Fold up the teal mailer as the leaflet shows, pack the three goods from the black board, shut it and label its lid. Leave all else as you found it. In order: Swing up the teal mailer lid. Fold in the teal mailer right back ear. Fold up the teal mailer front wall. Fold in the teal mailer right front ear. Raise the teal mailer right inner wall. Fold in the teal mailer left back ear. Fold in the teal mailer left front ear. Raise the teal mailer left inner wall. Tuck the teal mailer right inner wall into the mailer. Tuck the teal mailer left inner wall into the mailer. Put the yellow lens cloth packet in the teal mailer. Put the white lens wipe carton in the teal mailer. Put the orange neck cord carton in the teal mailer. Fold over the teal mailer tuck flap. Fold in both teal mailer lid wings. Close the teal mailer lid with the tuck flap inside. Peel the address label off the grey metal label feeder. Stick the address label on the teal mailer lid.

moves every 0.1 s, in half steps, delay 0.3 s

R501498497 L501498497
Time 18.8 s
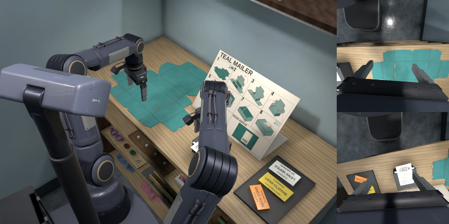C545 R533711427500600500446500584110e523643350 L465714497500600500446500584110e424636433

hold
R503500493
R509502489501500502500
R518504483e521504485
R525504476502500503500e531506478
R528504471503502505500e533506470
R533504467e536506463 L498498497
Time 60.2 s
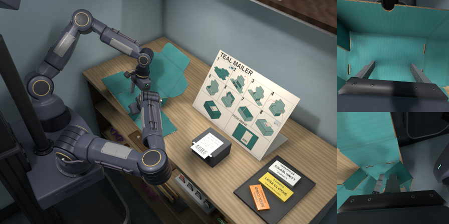C545 R462746504469578554413500451000e490701395 L459758536477596485445500583100e404668564

R470516509
R478510503
R496504501
R535490491495500496500
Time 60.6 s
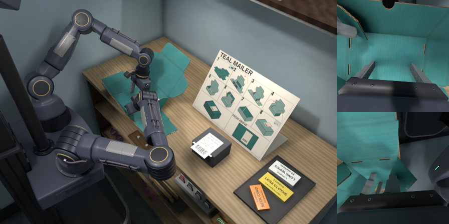C545 R455750509464577553417500444000e492705401 L459758536477596485445500583100e404668564

R571478480491500494500
R586472473488500494500
R582476468487500492500e491482484
R576486455478500486500e491470487
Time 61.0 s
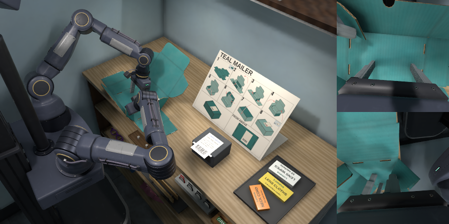C545 R464748506467580550417500444000e492703399 L459758536477596485445500583100e404668564

R567498439470500482500e487452492
R562504431467500477500e483442492
R558508426466500475500e483450492
R557512424464500476500
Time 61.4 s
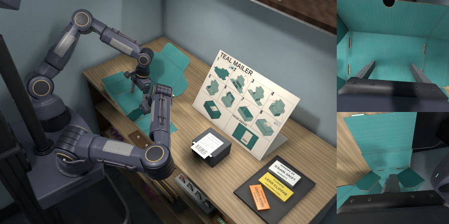C545 R479746497474589538417500444000e489696397 L459758536477596485445500583100e404668564

R554518427465500478500
R548532433468500478500
R541546440472500480500e497490502
R524546464482500488500
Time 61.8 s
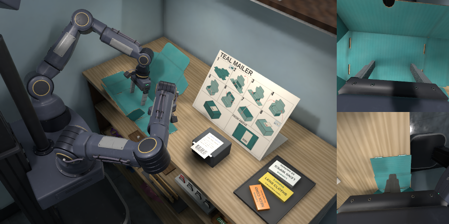C545 R491748480491599513417500444000e486686396 L459758536477596485445500583100e404668564

R508538487
R500526500
R497516502
R495508506
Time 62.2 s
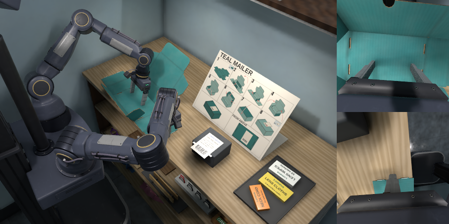C545 R497758472500600500417500444000e486685396 L459758536477596485445500583100e404668564

R494504509
R492504513
R490504514
hold
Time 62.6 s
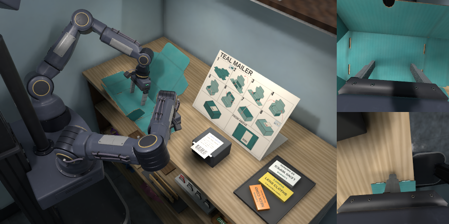C545 R497759472500600499417500445000e486686397 L459758536477596485445500583100e404668564

R493504507
hold
hold
R495502506
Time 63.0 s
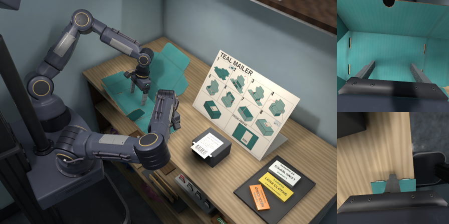C545 R496759473501600499417500445000e487686398 L459758536477596485445500583100e404668564

R494498509
R494490509
R492480510
R491472511e498494501
R490470514504500502500e498496501
